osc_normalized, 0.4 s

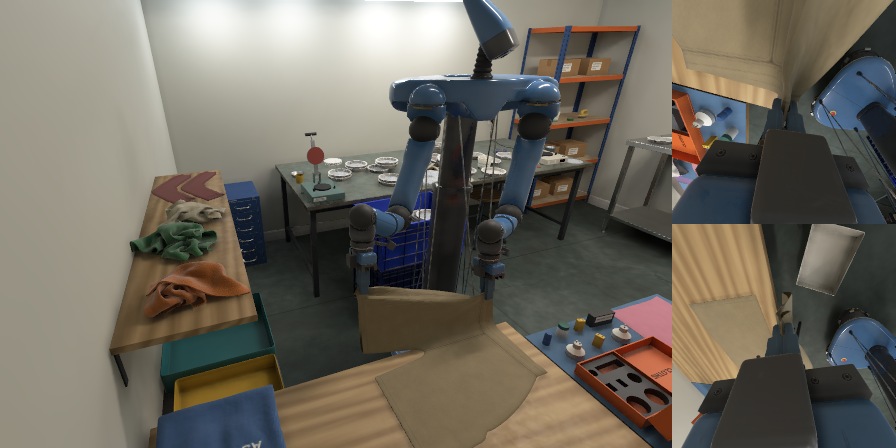R 572 -512 1017, 22 0 -97, -94 -28 -22, 4. L 502 -84 918, 16 4 -99, -94 -28 -17, 9. Base. Camera 1474 -641 1676, -90 5 -44, 7 100 -2

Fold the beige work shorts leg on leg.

[0.298, 0.089, 0.097, 0.001, -0.119, -0.010, 0.98, 0.147, 0.044, 0.048, 0.021, -0.063, -0.001, 0.89, 0.000, 0.000, 0.000]
